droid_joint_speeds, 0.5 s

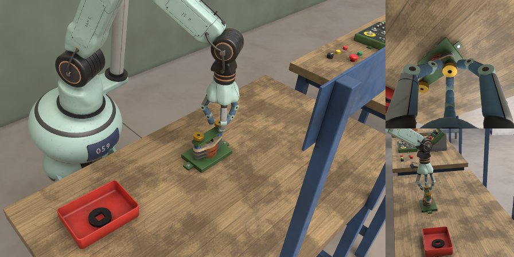R joints -17 12 102 -3 56 6, 428 133 107, 0 1 -100, 97 22 1, 34, tips 0 -25 147, 21 12 146, -21 13 146. Torso joints 190. Base. Camera 911 -649 791, -47 63 -61, 78 62 5

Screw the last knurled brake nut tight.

[0.00, 0.00, 0.00, -0.01, 0.00, -2.07, 0.76, 0.000, 0.000, 0.000, 0.000, 0.000, 0.000, 0.000, 0.000, 0.000, 0.000, 0.000, 0.000, 0.000]
